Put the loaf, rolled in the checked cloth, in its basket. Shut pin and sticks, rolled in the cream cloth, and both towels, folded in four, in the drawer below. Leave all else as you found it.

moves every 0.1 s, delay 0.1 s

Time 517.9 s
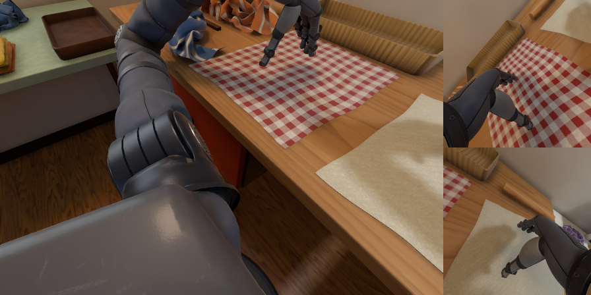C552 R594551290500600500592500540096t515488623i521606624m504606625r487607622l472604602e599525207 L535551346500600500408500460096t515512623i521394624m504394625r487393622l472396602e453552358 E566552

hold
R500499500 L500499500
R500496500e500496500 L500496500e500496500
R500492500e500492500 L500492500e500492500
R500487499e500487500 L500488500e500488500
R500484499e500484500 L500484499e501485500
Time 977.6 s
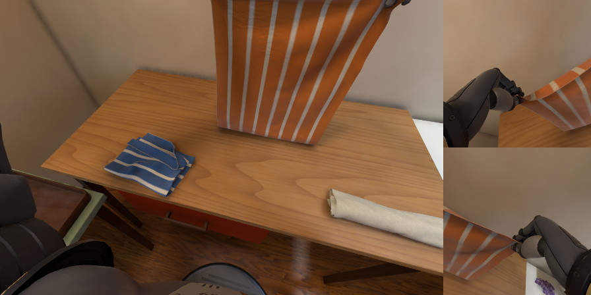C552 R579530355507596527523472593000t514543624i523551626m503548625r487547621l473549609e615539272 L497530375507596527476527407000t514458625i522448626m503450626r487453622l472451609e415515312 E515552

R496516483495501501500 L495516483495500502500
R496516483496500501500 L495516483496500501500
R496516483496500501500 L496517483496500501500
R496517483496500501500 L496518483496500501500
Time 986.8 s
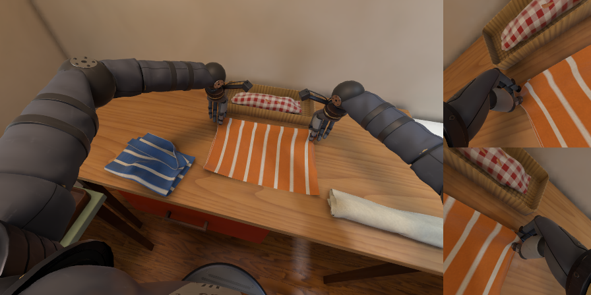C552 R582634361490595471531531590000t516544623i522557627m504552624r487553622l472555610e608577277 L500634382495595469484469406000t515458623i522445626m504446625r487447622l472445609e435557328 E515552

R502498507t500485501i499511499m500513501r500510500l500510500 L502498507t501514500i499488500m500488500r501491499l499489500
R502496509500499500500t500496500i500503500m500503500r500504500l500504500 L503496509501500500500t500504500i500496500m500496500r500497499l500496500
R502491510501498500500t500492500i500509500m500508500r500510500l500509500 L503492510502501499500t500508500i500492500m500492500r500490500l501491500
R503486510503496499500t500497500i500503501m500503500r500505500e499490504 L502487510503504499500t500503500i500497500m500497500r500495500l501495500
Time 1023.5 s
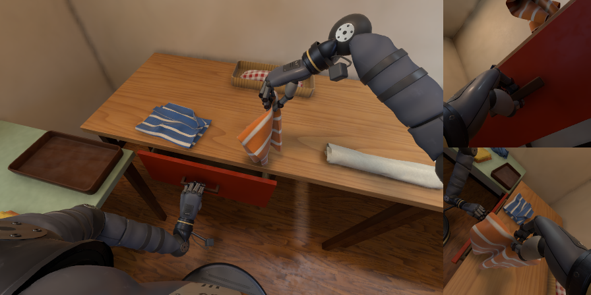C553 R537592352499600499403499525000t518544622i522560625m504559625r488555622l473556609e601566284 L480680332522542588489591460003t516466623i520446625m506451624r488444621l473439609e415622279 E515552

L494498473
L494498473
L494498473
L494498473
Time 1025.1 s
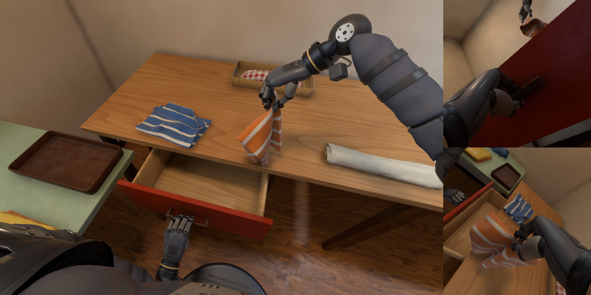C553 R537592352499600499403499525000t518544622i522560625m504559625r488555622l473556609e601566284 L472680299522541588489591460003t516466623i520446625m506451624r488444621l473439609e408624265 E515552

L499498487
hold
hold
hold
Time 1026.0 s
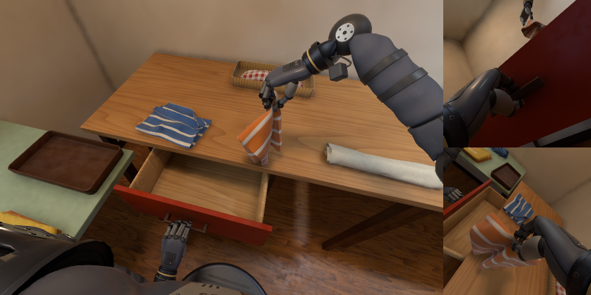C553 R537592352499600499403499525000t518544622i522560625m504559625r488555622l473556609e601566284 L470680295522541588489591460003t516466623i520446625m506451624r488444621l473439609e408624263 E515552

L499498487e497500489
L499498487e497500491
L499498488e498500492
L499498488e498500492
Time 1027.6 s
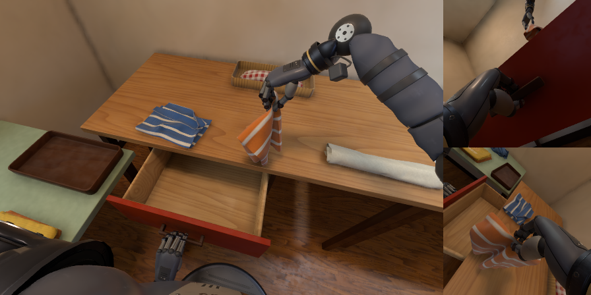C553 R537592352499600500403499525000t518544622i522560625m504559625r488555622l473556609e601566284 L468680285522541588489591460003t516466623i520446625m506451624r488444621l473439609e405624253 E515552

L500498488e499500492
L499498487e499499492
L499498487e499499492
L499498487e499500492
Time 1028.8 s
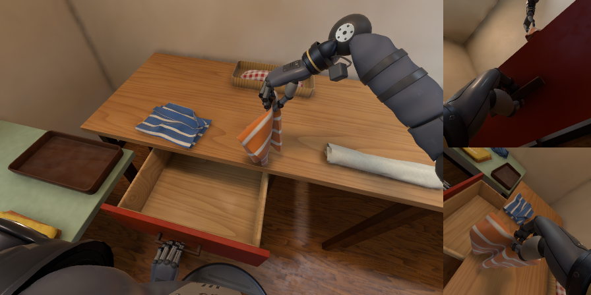C553 R537592352499600499403499525000t518544622i522560625m504559625r488555622l473556609e601566284 L466680278522541588489591460003t515466623i520446625m506451624r488444621l473439609e404624245 E515552

L500498487e500499492
L500498487e499499492
L500498487e499499491
L500497487e499499492
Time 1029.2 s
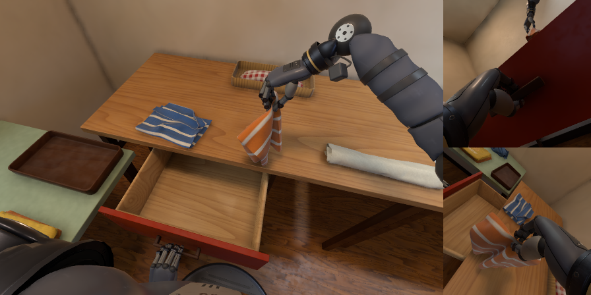C553 R537592352499600500403499525000t518544622i522560625m504559625r488555622l473556609e601566284 L465680276522541588489591460003t515466623i520446625m506451624r488444621l472439609e403623243 E515552

L500498487e499499492
L500498487e500499492
L500497487e500499492
L500497487e500498491
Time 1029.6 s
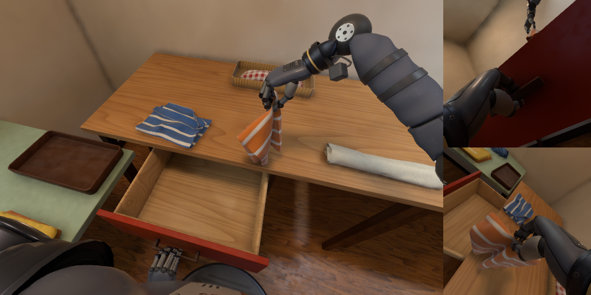C553 R537592352499600499403499525000t518544622i522560625m504559625r488555622l473556609e601566284 L465680273522541588489591460003t515466623i520446625m506451624r487444621l472439609e403623240 E515552

L500498487e500499491
L500498487e499499492
L500497487e499499492
L500497487e500498491
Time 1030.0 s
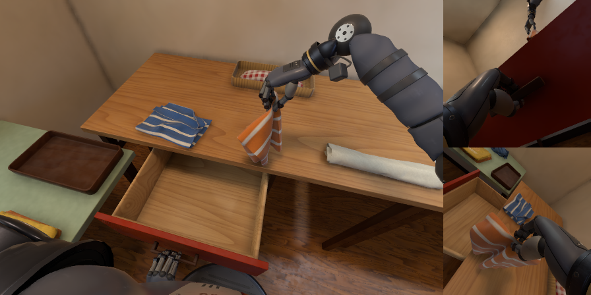C553 R537592352499600499403499525000t518544622i522560625m504559625r488555622l473556609e601566284 L464680271522541588489591460003t515466623i520446625m506451624r487444621l472439609e403623238 E515552

L500498487e500498491
L500498487
L500497487
L500497487
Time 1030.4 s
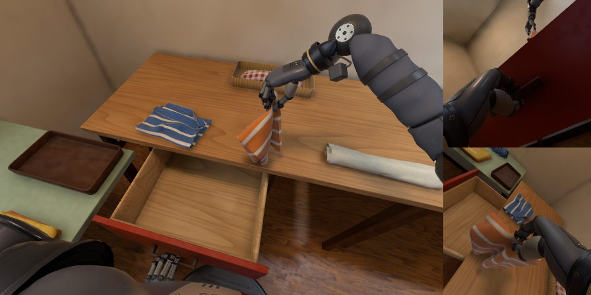C553 R537592352499600500403499525000t518544622i522560625m504559625r488555622l473556609e601566284 L463680269522541588489591460003t515466623i520446625m506451623r487444621l472439609e403622236 E515552

L500498487e500498490
L500498486e500498489
L500497486e500498490
L500497487e500498491
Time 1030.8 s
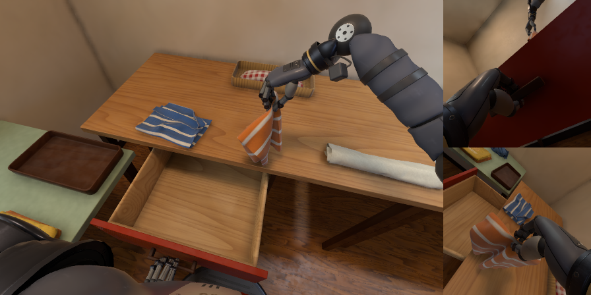C553 R537592352499600499403499525000t518544622i522560625m504559625r488555622l473556609e601566284 L463680266522541588489591460003t515466623i520446625m506451623r487444621l472439609e403622233 E515552

L500498487
L500498487
L500497487
L500497487e500498490
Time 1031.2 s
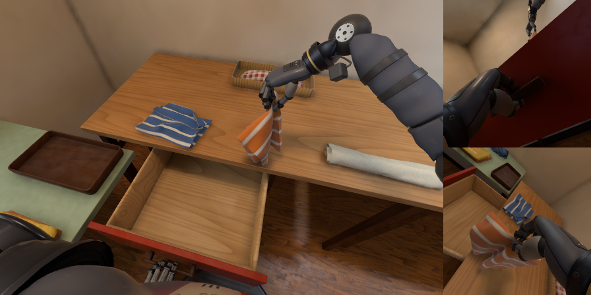C553 R537592352499600500403499525000t518544622i522560625m504559625r488555622l473556609e601566284 L462680264522541588489591460003t515466623i520446625m506451623r487444621l472439609e403622231 E515552

L500498487e500498489
L500498486e501498490
L500497487e501498492
L500497487e501498492
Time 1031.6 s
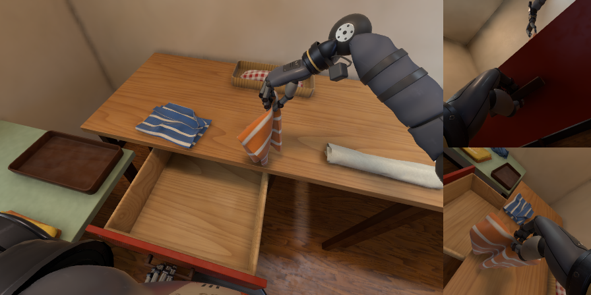C553 R537592352499600499403499525000t518544622i522560625m504559625r488555622l473556609e601566284 L461680261522541588489591460003t515466623i520446625m506451623r487444621l472439609e403621228 E515552

L500498487e501498492
L500498487e501498491
L500497487
L500497487
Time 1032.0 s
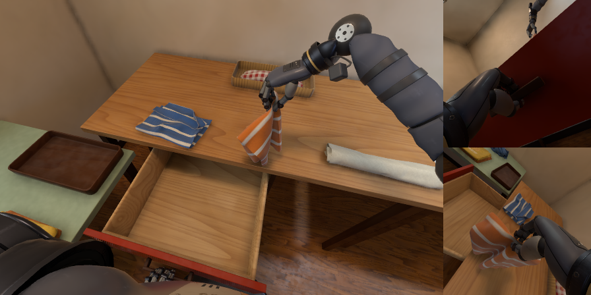C553 R537592352499600499403499525000t518544622i522560625m504559625r488555622l473556609e601566284 L461680259522541588489591460003t515466623i520446625m506451623r487444621l472439609e403620226 E515552

L500498487
L500498487
L500497486t506460478l501504499
hold
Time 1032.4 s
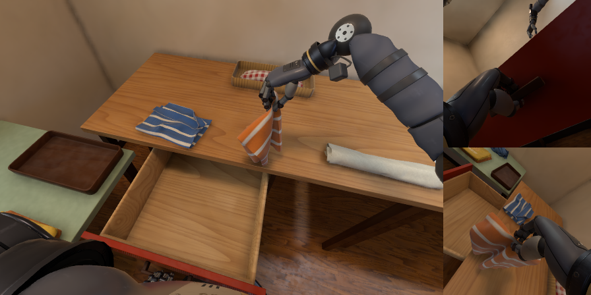C553 R537592352499600499403499525000t518544622i522560625m504559625r488555622l473556609e601566284 L460680257522541588489591460003t515466623i520446625m506451623r487444621l472439609e403620225 E515552

L501497490
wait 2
Lt506461479i499522489l501503499
L502498494t502480493i500511496m499503498r500502499l500501500
Lt500501500i499500500m500499500r500499500l500499500
L502498495t500502500i500499500m500498500r500498500l500498500
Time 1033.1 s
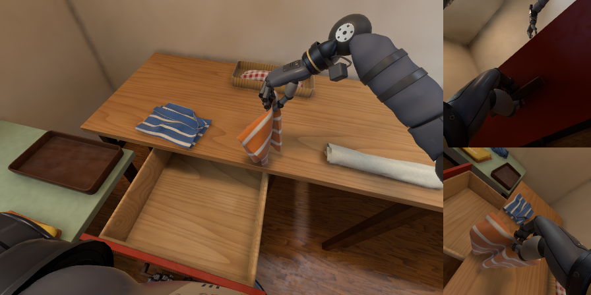C553 R537592352499600500403499525000t518544622i522560625m504559625r488555622l473556609e601566284 L460680256522541588489591460003t515466623i521445625m506451624r487444621l473439609e403620224 E515552

L502498495t500502500i500498500m501498500r500498500l500497500
Lt501502499i500498499m501497499r500497500l500496500
Lt501507500i500491500m501487501r500491500l500492500
Lt500511500i500486499m499485500r500490499l500491500
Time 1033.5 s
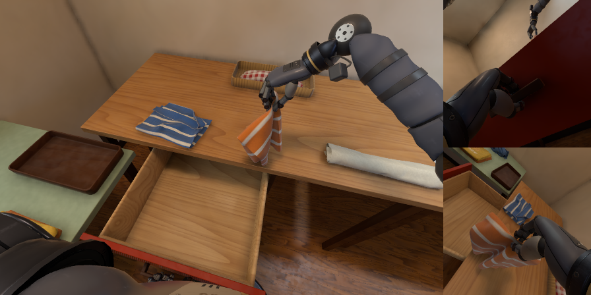C553 R537592352499600500403499525000t518544622i522560625m504559625r488555622l473556609e601566285 L460680255523541588489591460012t515470624i521441625m507446624r487440622l473436609e403620224 E515552

Lt500508501i500487500m499482500r500490500
Lt500502500i500495500m498491500r500495500
Lt500498501m498497501
Lm499502501
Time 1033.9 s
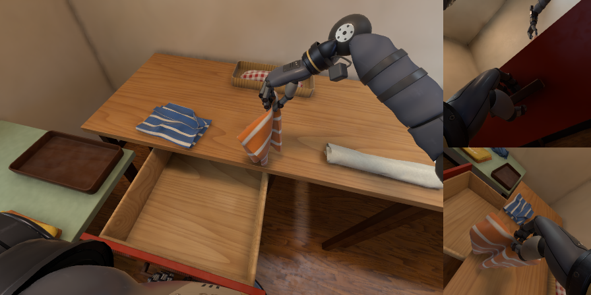C552 R537592352499600500403499525000t518544622i522560625m504559625r488555622l473556609e601566285 L460679255523541588490591460037t515479624i521428625m506428624r487429621l473427609e403620224 E515552

hold
Lm500501500
hold
hold
L497498491t500501500m500499500r500499500l500499500e499496490
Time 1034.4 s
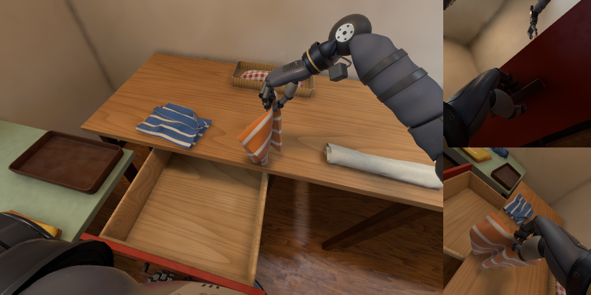C552 R537592352499600500403499525000t518544622i522560625m504559625r488555622l473556609e601566285 L460679255523541588490591460033t515477625i521429625m504429625r487429621l473427609e403620224 E515552

L493496483t500502500i500498501m500498500r500498500l500498500e499492482
L492491480499500501500
L493484485t500502500i500498500m500498500r500498500l500498500
L494471492498500501500e477479490
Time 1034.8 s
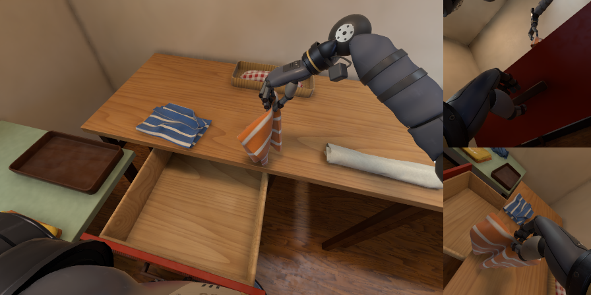C552 R537592352499600500403499525000t518544622i522560625m504559625r488555622l473556609e601566285 L458677249522542588489591460037t515479625i521427626m504428625r487427621l473425609e402617219 E515552

L496458497498500500500t500502500i500499500m500498500l500498500e470471492
L497450499498500500500e468469499
L498448501498500500500e470471505
L499449507
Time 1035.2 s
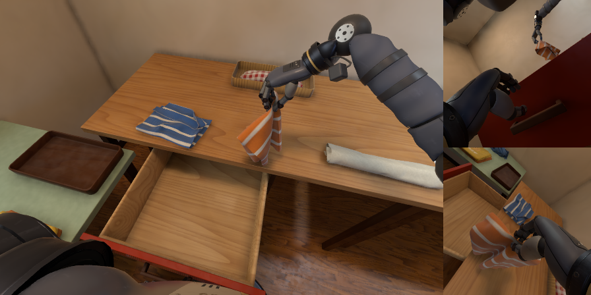C552 R537592352499600500403499525000t518544622i522560625m504559625r488555622l473556609e601566285 L456659247522545586488589456040t515481625i521426626m504425625r487426621l473423609e391607217 E515552

L500451514
L502456522500500500500
L505462528r500499500
L507473531500500499500
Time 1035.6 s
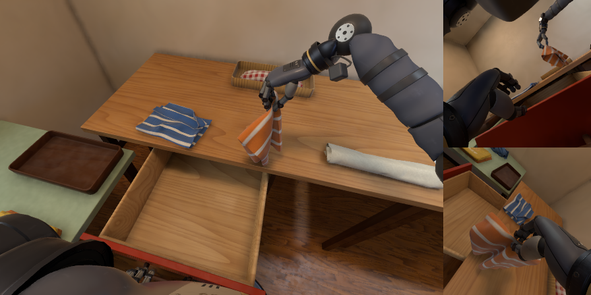C552 R537592352499600500403499525000t518544622i522560625m504559625r488555622l473556609e601566285 L457639254521547586488588454040t515481625i521426626m504425625r487426621l473423609e380596222 E515552

L508485533i500499500
L509493536
L510496539t500501500m500499500r500499500l499499500
L511497543i500499500
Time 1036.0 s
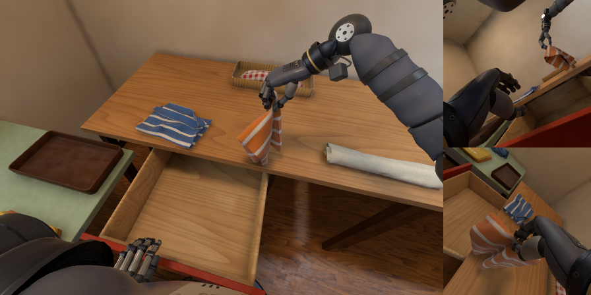C552 R537592352499600500403499525000t518544622i522560625m504559625r488555622l473556609e601566285 L460633269522547586489588455041t515481625i521425626m504425625r487425621l473423609e377594229 E515552

L512498546m500499500r500499500l500499500
L512498547l500499500
L512498547t500501500i500499500m500499500r500499500l500499500
L512498547
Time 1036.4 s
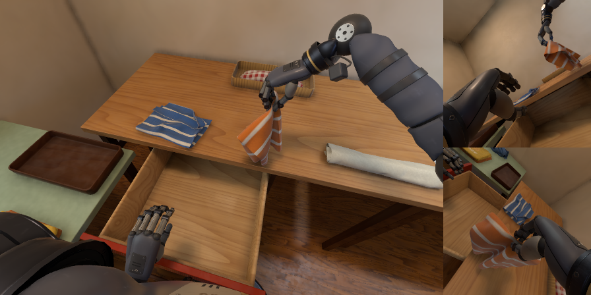C552 R537592352499600500403499525000t518544622i522560625m504559625r488555622l473556609e601566285 L465632288522547586489588455042t515482625i521424626m504424625r487424621l473422609e378598235 E515552

L512498547499501501500t500502500i500498500m500498500r500498500l500499500
L512497547495501502500m500499500l500499500
L512496548491502503500t500502500m500498500l500498500
L513496549487503504500m500499500
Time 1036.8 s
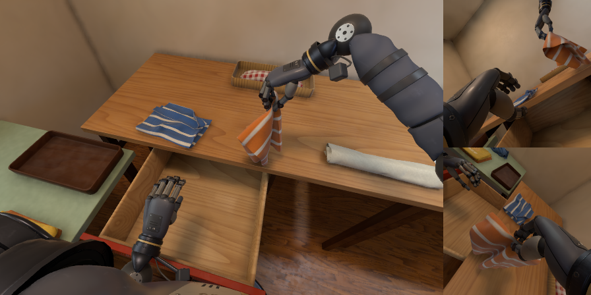C552 R537592352499600500403499525000t518544622i522560625m504559625r488555622l473556609e601566285 L471632309522551583487586451046t515483625i521423626m504423626r487422621l473420609e381602243 E515552

L514496549485504504500t500502500i500498500m500499500r500498500l500498500
L514495544485504504500m500499500
L512495537485504505500e504499535
L509494527485506506500
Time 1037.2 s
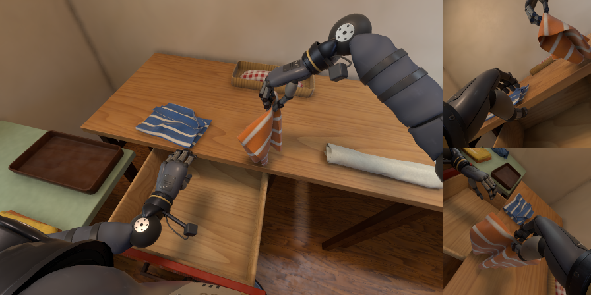C553 R537592352499600500403499525000t518544622i522560625m504559625r488555622l473556609e601566285 L477630328523568570479573435049t515485625i521421626m504421626r487420621l473418609e383605254 E515552

L507494520486507506500
L506492515487508506500
L505491512487508506500
L505491510487509506500
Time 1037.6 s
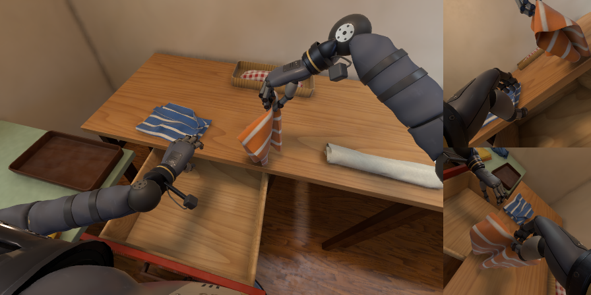C552 R537592352499600500403499525000t518544622i522560625m504559625r488555622l473556609e601566285 L480628336522582552466557425050t515485625i521421626m504421626r487420621l473418609e382600268 E515552

L505491508488508506500
L503494505493505504500
L501498501497502501500
L500500499
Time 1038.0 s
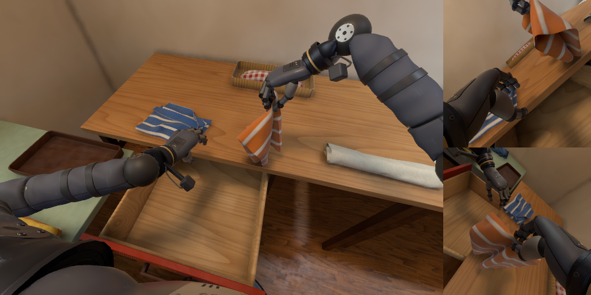C553 R537592352499600500403499525000t518544622i522560625m504559625r488555622l473556609e601566285 L481625338520590539455544422050t515485625i521421626m504421626r487420621l473418609e382593278 E515552

hold
L500499500499500500500
L502496503495503503500
L504491504491507505500t500501500m500499500l500499500
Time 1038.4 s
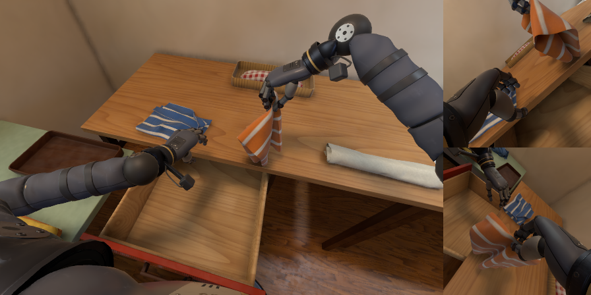C552 R537592352499600500403499525000t518544622i522560625m504559625r488555622l473556609e601566285 L481625338520591537454542422050t515485625i521421626m504421626r487420621l473418609e382592279 E515552

L505488503492511506500
L505487501495513506500t500502500i500499500m500499500r500499500l500499500
L505486499499514505500
L505484498500515505500i500498500m500498500r500498500l500499500
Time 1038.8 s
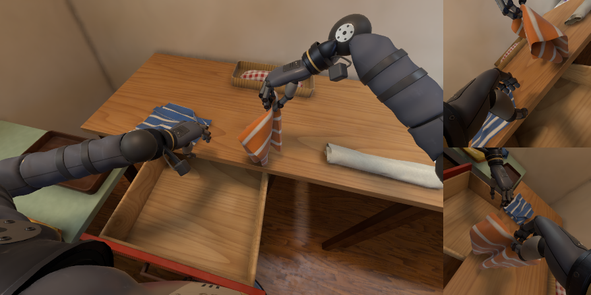C553 R537592352499600500403499525000t518544622i522560625m504559625r488555622l473556609e601566285 L483620339517595525439530427052t514487625i521420626m504420626r487420621l473417609e382586286 E515552

L506483498501515505500l500499500
L506483499501515505500t501502500i500498500r501498500l500498500
L507483498501516505500
L507483498501516505500i500498500m500498500r500498500
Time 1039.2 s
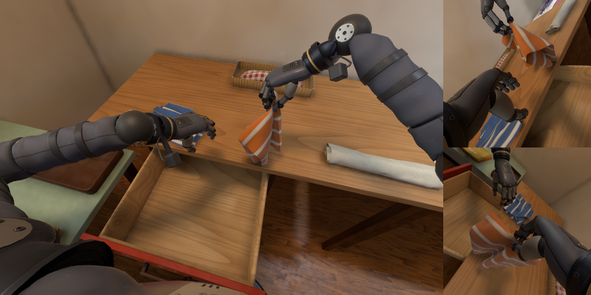C552 R537592352499600500403499525000t518544622i522560625m504559625r488555622l473556609e601566285 L485613338515596523422526443055t515488625i521418626m504418626r488418621l473415609e382580290 E515552

L508483498502516504500l500499500
L508484498502515504500t500502500i500498500r500498500l500499500
L508486498501515505500l500499500
L508488498501516505500m500499500l500499500
